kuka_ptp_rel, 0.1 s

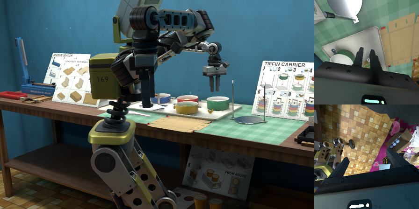R joints 118 12 69 104 60 96 58, 160 -554 1116, 0 0 -100, 0 -100 0, 110. L joints 117 80 -120 104 -86 85 -42, 387 421 933, -1 -1 -100, -90 -44 1, 20. Torso joints 390. Base. Camera 279 -1590 1349, -9 97 -23, 100 8 -5

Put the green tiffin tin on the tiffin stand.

L: PTP_REL {A1 -1.40, A2 0.92, A3 -0.02, A4 -3.81, A5 -0.35, A6 -0.98, A7 2.14}
